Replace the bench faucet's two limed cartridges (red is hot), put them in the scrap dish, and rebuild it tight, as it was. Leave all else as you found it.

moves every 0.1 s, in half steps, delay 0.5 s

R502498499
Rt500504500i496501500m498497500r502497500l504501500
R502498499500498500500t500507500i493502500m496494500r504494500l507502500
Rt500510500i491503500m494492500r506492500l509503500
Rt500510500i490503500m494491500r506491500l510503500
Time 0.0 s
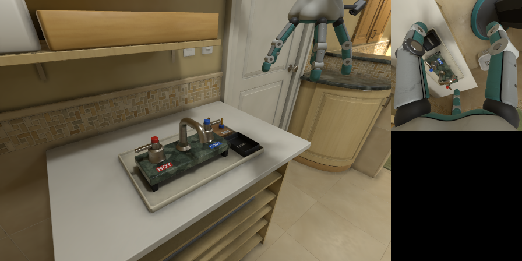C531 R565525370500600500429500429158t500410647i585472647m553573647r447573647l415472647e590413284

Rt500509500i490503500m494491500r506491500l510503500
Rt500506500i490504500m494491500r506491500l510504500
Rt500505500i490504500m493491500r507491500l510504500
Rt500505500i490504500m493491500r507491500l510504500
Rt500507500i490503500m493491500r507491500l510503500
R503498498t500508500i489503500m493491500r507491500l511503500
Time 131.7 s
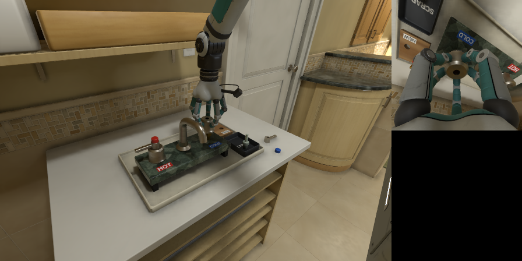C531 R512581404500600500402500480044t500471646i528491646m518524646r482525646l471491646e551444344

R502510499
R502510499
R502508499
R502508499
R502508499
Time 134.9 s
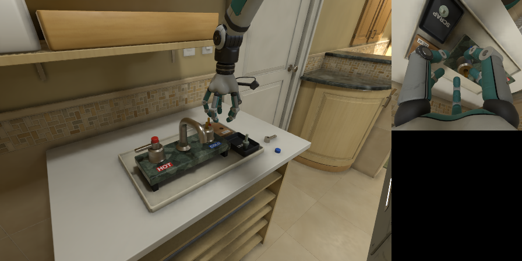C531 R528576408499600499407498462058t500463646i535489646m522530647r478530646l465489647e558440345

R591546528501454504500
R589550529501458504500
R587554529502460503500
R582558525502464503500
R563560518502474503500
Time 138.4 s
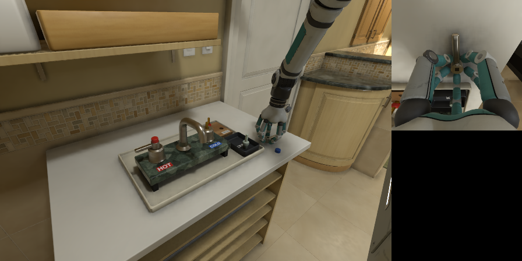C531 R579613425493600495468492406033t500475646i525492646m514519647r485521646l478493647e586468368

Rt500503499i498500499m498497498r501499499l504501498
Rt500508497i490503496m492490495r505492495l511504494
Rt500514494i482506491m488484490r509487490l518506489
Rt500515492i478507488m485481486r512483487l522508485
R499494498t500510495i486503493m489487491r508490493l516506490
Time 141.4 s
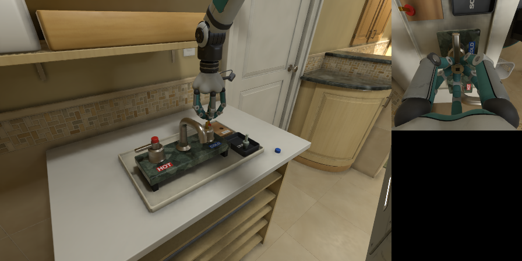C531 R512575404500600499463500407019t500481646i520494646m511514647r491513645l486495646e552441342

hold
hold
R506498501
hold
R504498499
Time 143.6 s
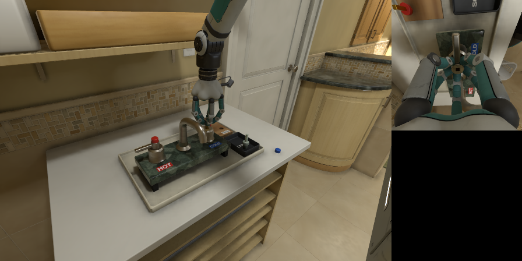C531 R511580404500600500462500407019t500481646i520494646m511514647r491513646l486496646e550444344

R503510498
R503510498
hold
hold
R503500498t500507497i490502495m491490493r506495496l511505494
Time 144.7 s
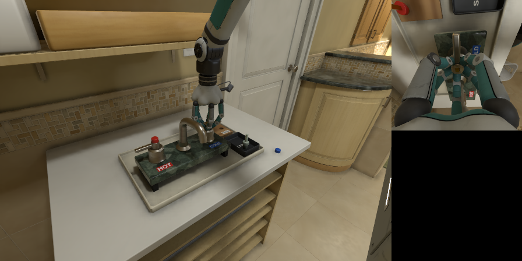C531 R512584404500600500462500407020t500481646i520495646m511515647r490513646l485495647e549446346

R507466500500502500500t500490500i509496500m507509500r493510500l488496499
R531450499t500489500i509496501r493510501l487496500
R557444498t500494501i506497501r495507501l491497500
R582460500t500499501i501499501l496499501
R600484503m500501500
R607508505500498500500i498500500
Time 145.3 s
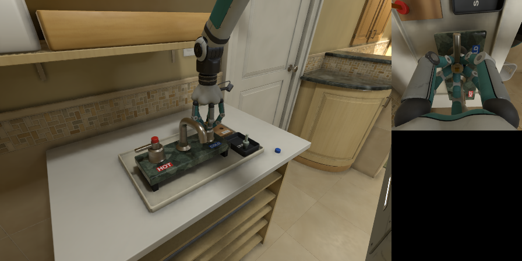C531 R511583404500600500463500407025t500478646i523494645m512517646r489515645l483494646e550446345

R607522508
R604532507500498500500
R602538504500498500500
R600542503
R599546504501498497500
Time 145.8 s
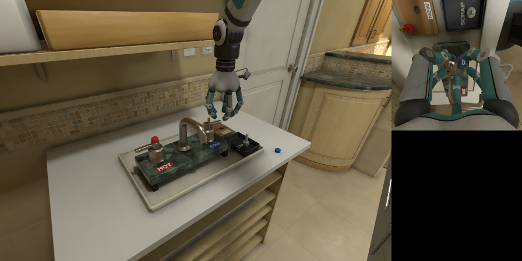C531 R528573404500600500462500407045t500469647i530490647m518525647r482525646l471491647e560436342

R596552503501496497500
R593554503
R589560500500498500500
R582564500
R562566499
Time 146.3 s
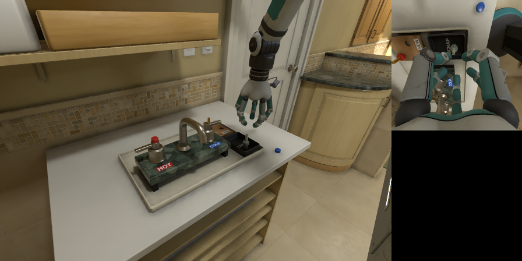C531 R555582406499600500464500407045t500469647i529490646m518525647r482525646l471491647e572437347

R542562498
R521548498
R508532497
R503514498
hold
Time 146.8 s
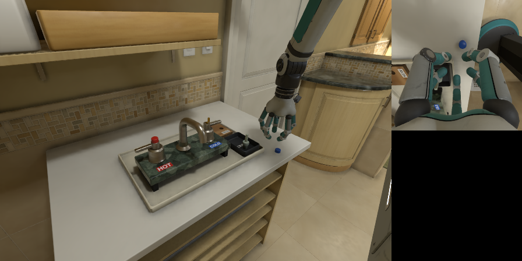C531 R579597407500600500466499406045t500469647i529490646m518525647r482525646l471491647e583446357

R501498497
hold
hold
hold
hold
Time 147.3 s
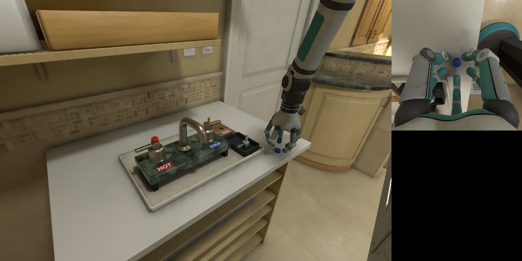C531 R585609408500600500466500406045t500469647i529490646m518525647r482525646l471491647e586455363

R498498497
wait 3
R499506498t500504500i497501500m498497500r501498500l504501500
R498512497t500505500i496502500m497496500r502497500l505502500
R498516497t500505500m497496500r502497500l506502500
R499516498t500505500i496502500m497496500r502497500l506502500
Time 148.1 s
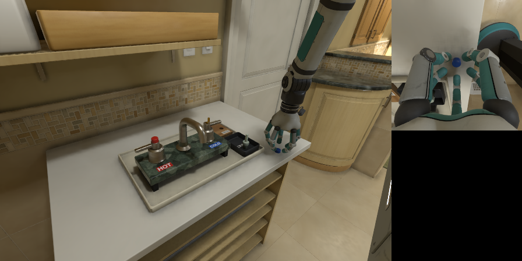C531 R585609407500600500466500406045t500469647i529490646m518525647r482525646l471491647e586455363

R499512498t500505500i496501500m497496500r502497500l506502500
R499506498t500505500i496501500m497496500r502497500l506502499
Rt500505500i495501500m497496500r503496500l506502499
Rt500505500i495501500m497496500l506502500
R501498497t500505500i495502500m497495500r503496500
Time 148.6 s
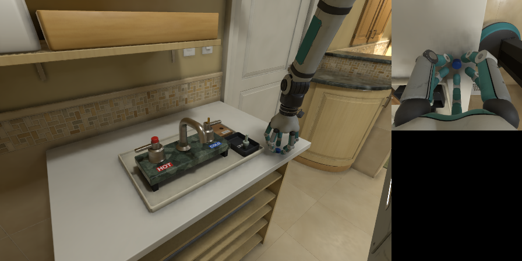C531 R584612407500600500466500406037t500474647i526492646m515521647r484522646l476492647e586457364

Rt500505500i495502500m497495500r503496500l505501500
Rt500501500i495502500m500499500r503496500l506502500
Ri500500499r503496500l501500499
Ri500500499r503496500
Rr503496500
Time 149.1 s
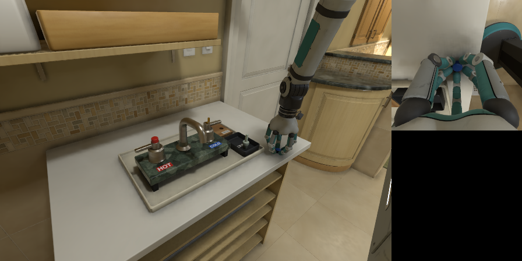C531 R584614407500600500466500406024t500482647i520493647m511516647r487518646l484495647e586458364

Rt500505498i493503497m496494497r502497498l508502497
Rt500510495i486505493m492489493r506492494l515505493
Rt500513493i482506490m489485490r509488490l519506490
hold
hold
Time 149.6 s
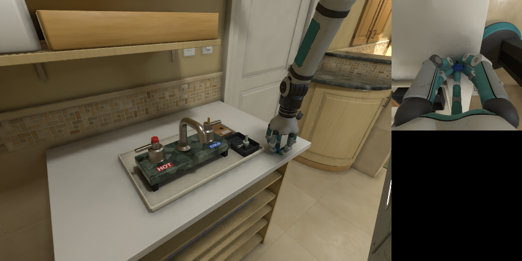C531 R584613407500600500466500406019t500483647i519494647m511516647r490513647l485495647e586458364

Ri483506491
hold
hold
R499480498t500516490i476508485m485480485r512482486l524507484
R492458498t500519488i472510481m483476481r515479482l528508480
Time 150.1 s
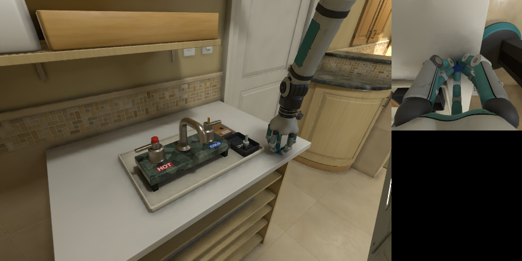C531 R584614407500600500466500406016t500485646i517494646m511515647r491512646l487496647e586458364

R472434497t500520487i471510480m483475480r515478481l529509479
R450420493t500520487i471510479m483475479l529509478
R431416494i470510479m482474479r516477481
R421420493t500522486i469511477m481473477r517476479l531509476
R413426493
R412430494
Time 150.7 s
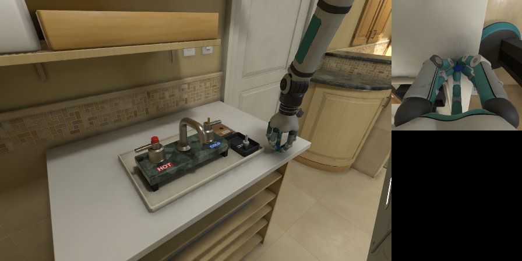C531 R583610407500600500466500406016t500485646i517494647m510515647r491512646l487496647e585455363

R410432495
R410434495
R407438495
R406444496
R401454496
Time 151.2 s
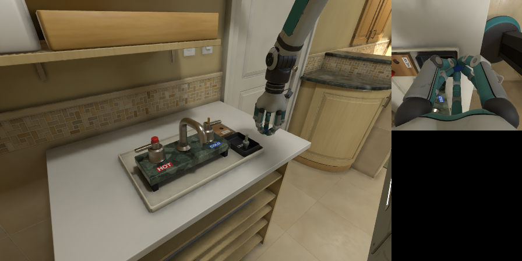C531 R565589406500600500466500406015t500485646i517494646m510514647r492512645l488496647e576441352

R397464497
R397486497
R404506497
R427526499
R453538498
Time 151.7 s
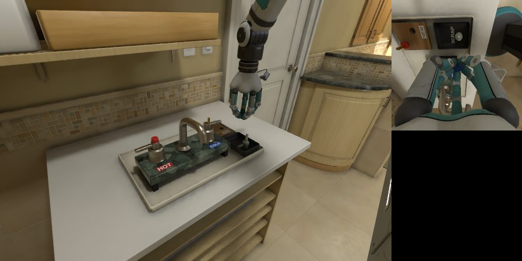C531 R540573405500600500466500406015t500485646i517494646m510514647r492512645l488496647e566434342

R479536497m482472477
R494526499
R502512499
hold
hold
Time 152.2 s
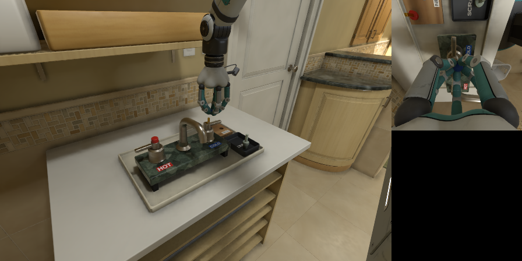C531 R515571405501600500466500406015t500485646i517494646m510514647r492512645l488496647e554439341

hold
hold
hold
hold
R503498501
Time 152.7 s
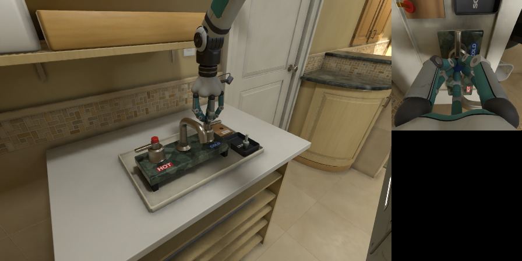C531 R511577404500600500466500406015t500485646i517494646m510514647r492512645l488496647e551443343

Ri469512476m482472477r517476478
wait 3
R502500499
R502504499
R502506499
R503508498
R503510498
R502510499
R502510499
R502514499
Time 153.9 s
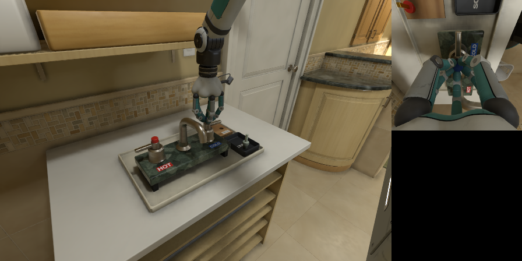C531 R512578404500600500466500406015t500485646i517494646m510514647r492512645l488496647e551443344

R503518498
R503522498
R503524498i469510477m481473476l531510475
R503528498
R503532498
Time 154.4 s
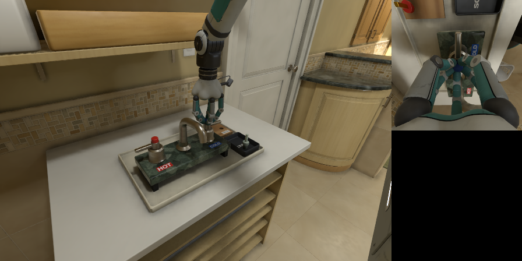C531 R512579405500600500466500406015t500486646i517494646m510514647r492512645l488496647e550444344

R503536498
R499502503500500500500
hold
hold
hold
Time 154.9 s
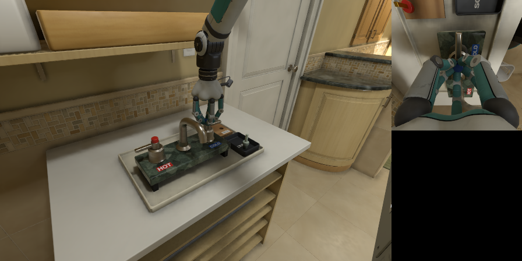C531 R511580405500600501466501406015t500486646i516494646m510514646r492512645l488497646e550445345

hold
hold
R502498499500500500500
hold
hold
hold
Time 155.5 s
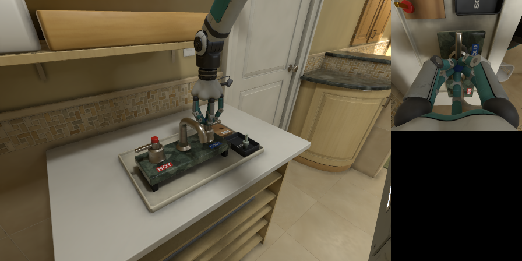C531 R511580405500600500466500406015t500486646i517494646m510515646r492512645l488497646e550444344

R501500502
R502498499
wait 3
R501500502t500514492i480507488m488483488r511485489l520506487
R499504503501498502500t500502498i496501498m498497498r502497498l504501498
Rt500499500i500499500m501500500r499500500l499500500
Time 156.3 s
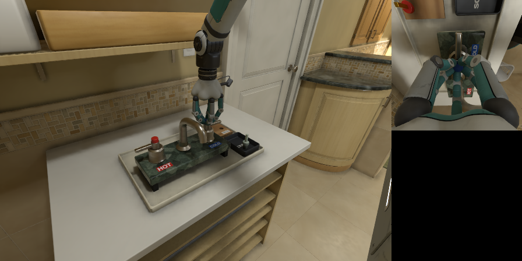C531 R511579405500600500466500406015t500486646i517494646m510514646r492512645l488497646e550444344

Ri500499500r499500500
R501504502500498500500t500499500m500500499l499500500
R501500502t500499500i500500499r499500500
R500484500500504500500t500496500i503499499m501502499r498503499l496498500
R499464498500516500500t500492500i507498499m504505500r494507500l490496500
R489444491501538502500t500489500i511496499m506509499r492510500l487495500
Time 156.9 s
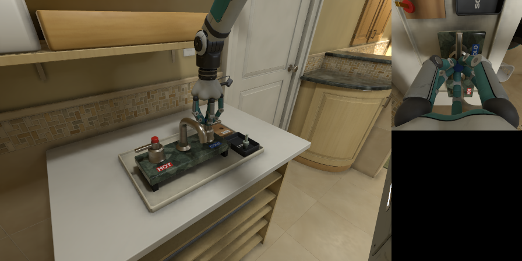C531 R511579405500600501467501406018t500484646i518494647m512516647r491513646l487497647e550444344

R477434484501560502500t500489500m506508500r493509501l488496500
R468440481500572500500i505498500m503504500l492497500
R464452478498576501500i501500501
R464462478498578501500
R464468478500578500500
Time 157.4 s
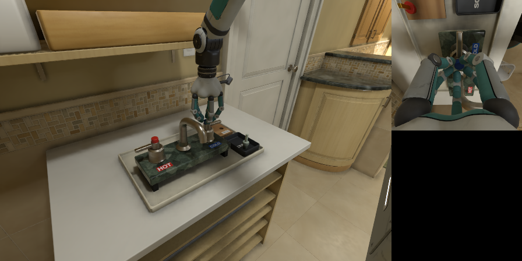C531 R511577405500600501462501407025t500480646i522493646m513519646r489516645l483495646e551443343

R466474477500578500500
R464478476498576501500
R466482475498576501500
R464486476500578500500
R466492475500578500500
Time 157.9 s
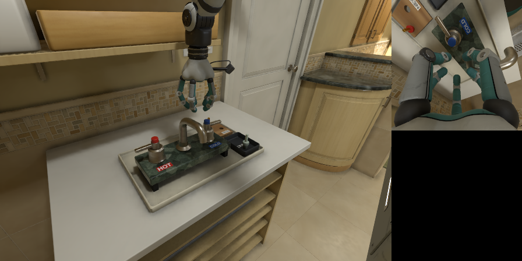C531 R502563400500600501415500448045t500469646i530490647m518525646r482525646l472491646e550436336

R466496475500578500500
R466500475501578502500
R467506472501576502500
R468512471498576501500
R468514471498578501500
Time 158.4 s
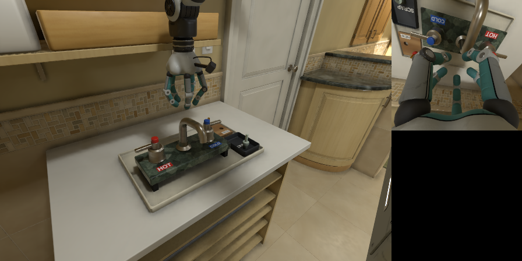C531 R492557394500600501401500516045t500469646i529490647m518525646r482525646l471491646e547435332

R467518472501578502500
R467522469501578502500
R469530468500578500500
R469536468500576500500
R473544470498566501500
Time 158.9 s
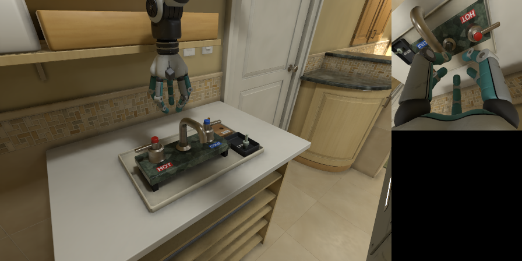C531 R483559387501600500436500576045t500469646i529490647m518525646r482525646l471491646e542436329

R482546476499556503500
R492540484501538502500
R498528494501522502500
R502514499
hold
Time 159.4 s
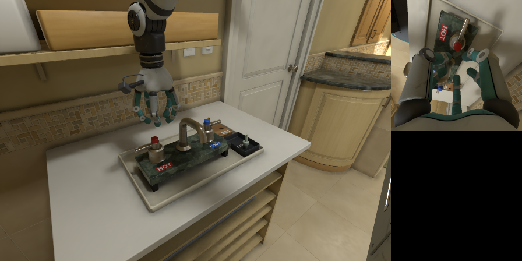C531 R473566378501600500501500600045t500469646i529490647m518525646r482525646l471491646e536441328

hold
hold
hold
R504504499t500503500i496501500m499498500r501498500l503501500
R506512498t500504500i495502500m498497500r502497500l504501500
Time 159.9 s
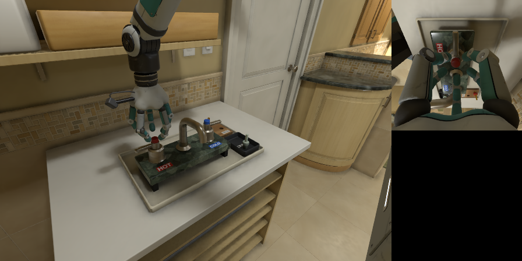C531 R470575375500600500532500595045t500469646i529490647m518525646r482525646l471491646e531446328

R506516498i495502499m498497500r502497500l504501500
R504516499t500504500i495502499m497497500r502497500l504501500
R503510501t500504500i495502500m497497500r502497500l504501500
R503504501t500504500m497497500r502497500l504502500
Rt500504500i496501500m498496500r503497500l505502500
R503500498t500504500i495501500m498496500r503496500l505502500
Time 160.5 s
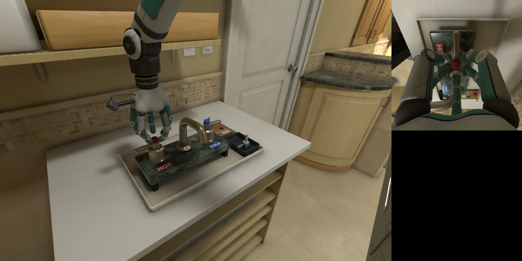C531 R470577375500600500532500595041t500472646i526492647m517523646r483523646l474491646e531446329

Rt500504500i495501500m498496500l505501500
Rt500504500i495501500m497496500r502496500l505501500
Rt500504500i495502500m497496500r503496500l505501500
Rt500504500i499500500m497496500r503496500l503501500
Rt500501500m497496500r503496500l500500499
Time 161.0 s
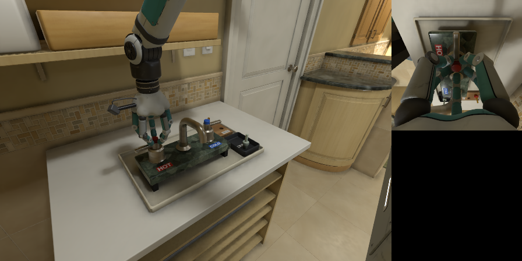C531 R470580375500600500532500595030t500478646i520494647m514519646r486519646l479494647e530448329

Ri496501498m499499499r501499499l504501498
Rt500510494i482506490m491488491r509488491l517506490
Rt500521487i470510479m483478480r516477480l530510479
R503498501t500526481i463512469m479472472r521471472l536512470
Rt500525483i464512470r520472473l535512471
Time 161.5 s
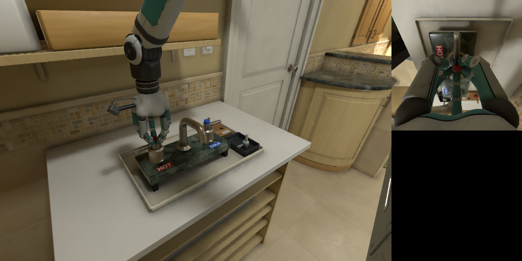C531 R470580374500600500532500595019t500483647i517494648m511514647r490514647l483495648e530448329

hold
Ri465511471m480473474
hold
R504490502
R503484501
R503476501
R503470501
R504476499
R503480501
